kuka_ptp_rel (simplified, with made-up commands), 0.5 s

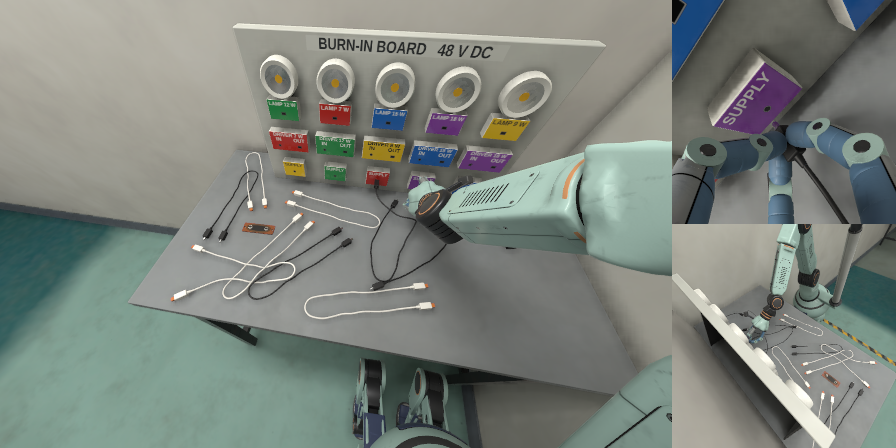R joints -12 6 126 38 -22 137, 550 64 863, 80 -4 -59, -59 -20 -78, 5, tips 0 -7 143, 13 3 145, -11 3 145. Torso joints 87. Base. Head 10 54. Camera 74 223 1323, 58 10 -80, 17 -99 0

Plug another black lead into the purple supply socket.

PTP_REL {A1 0.25, A2 -0.28, A3 -4.10, A4 21.99, A5 6.68, A6 -22.99}
GRIP(9.0)
SET_thumb({thumb_x 0.0, thumb_y 6.3, thumb_z -4.5})
SET_index({index_x -8.2, index_y -4.4, index_z -8.0})
SET_middle({middle_x 7.3, middle_y -4.2, middle_z -8.1})
